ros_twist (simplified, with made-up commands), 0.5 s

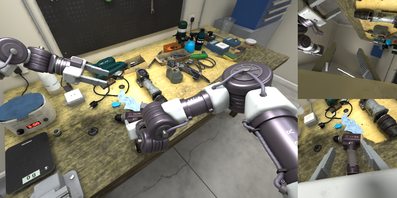R 484 136 985, 67 43 -60, 54 -84 0, 74. L 542 257 1150, 23 -89 -41, 96 27 -5, 60. Camera 134 17 1507, 67 12 -73, 17 -98 0

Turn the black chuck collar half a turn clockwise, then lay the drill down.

right_twist: {linear: {x: -0.004, y: -0.001, z: 0.036}, angular: {x: 0.03, y: -0.05, z: 0.08}}
right_gripper: {position: 0.074}
left_twist: {linear: {x: 0.000, y: 0.001, z: 0.000}, angular: {x: 0.00, y: 0.00, z: 0.00}}
left_gripper: {position: 0.060}
